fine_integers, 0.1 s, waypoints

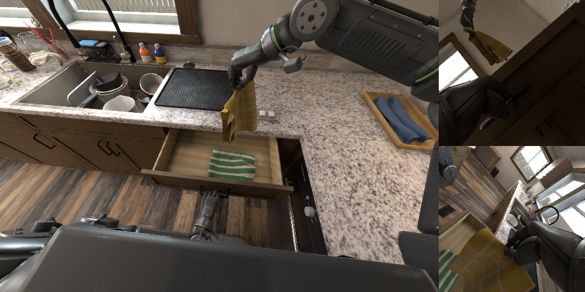R 506 -9 1185, 17 8 -98, 17 98 11, 0, tips 15 38 103, 19 49 106, 2 48 105, -11 42 103, -23 44 92. L 316 36 783, 70 -14 -70, -68 13 -72, 0, tips 12 -40 101, 16 -46 105, 4 -42 103, -10 -41 103, -25 -47 92. Base. Head 6 54. Camera 128 9 1422, 58 6 -81, 10 -100 0
50578,-858,118480,2662,29650,1408,0,1515,3824,10251,1897,4941,10592,239,4801,10517,-1073,4206,10270,-2275,4357,9184,31581,3598,78294,-15966,19382,-8216,0,1247,-3982,10125,1569,-4618,10468,384,-4157,10276,-1036,-4147,10262,-2462,-4657,9182,0,0,0,997,9484

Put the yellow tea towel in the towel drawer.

48219,4998,118091,5329,29057,2025,0,1785,6676,8445,1608,2818,9579,380,3761,10038,-1044,4167,10206,-2312,4403,9185,29800,3225,78544,-15984,19435,-8203,0,1706,-6447,8579,1678,-2741,9546,404,-3781,10067,-1036,-4225,10258,-2279,-4396,9103,-5,-13,0,967,9481
